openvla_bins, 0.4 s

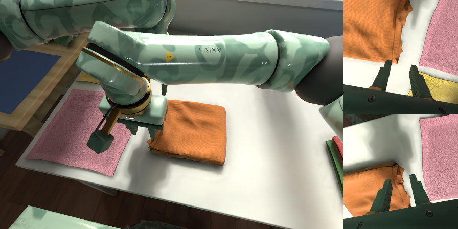R -65 38 388, 1 50 87, -98 -16 10, 35. L -43 -71 455, -2 57 82, -98 -18 10, 35. Base. Head 12 57. Camera 447, 0 -54 -84

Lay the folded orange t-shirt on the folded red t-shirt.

128 128 128 128 128 128 81 128 128 128 128 128 128 81 112 87 128 128 128
